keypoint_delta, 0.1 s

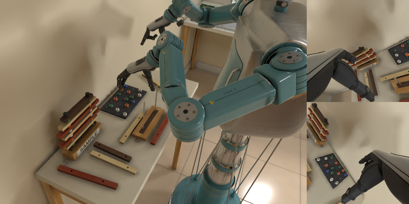R 41 567 1087, 0 100 0, -99 0 10, 72, tips 15 -12 123, 16 105 124, 6 44 79. L -24 576 761, 0 100 0, 99 0 -10, 96, tips 15 12 123, 21 -106 124, 4 -106 125. Camera 892, 4 65 76, 100 -6 0

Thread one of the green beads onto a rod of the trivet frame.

R500500500496500501505500500t500500500i500501500m500500495 L500500500
